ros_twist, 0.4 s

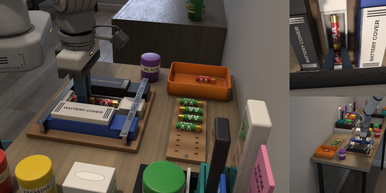R 305 -386 36, 0 0 -100, -33 -94 0, 14. Camera 350 -929 376, 14 83 -53, 99 -15 2

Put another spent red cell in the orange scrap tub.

twist: {linear: {x: -0.001, y: 0.000, z: 0.012}, angular: {x: 0.00, y: 0.00, z: 0.00}}
gripper: {position: 0.000}
